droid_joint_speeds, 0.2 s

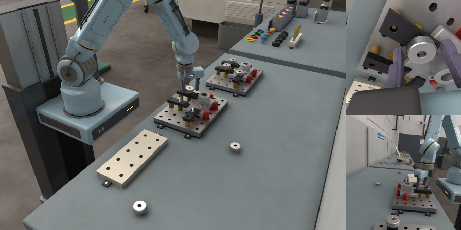R joints -17 31 29 124 -39 35 -76, 377 261 90, 1 1 -100, 70 71 1, 48. Torso joints 503. Base. Camera 871 -672 667, -42 72 -56, 86 51 0

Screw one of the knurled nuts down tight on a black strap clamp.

[0.44, 0.14, 0.47, -0.05, -0.56, 0.22, -1.79, 0.33, 0.000, 0.000, 0.000, 0.00]
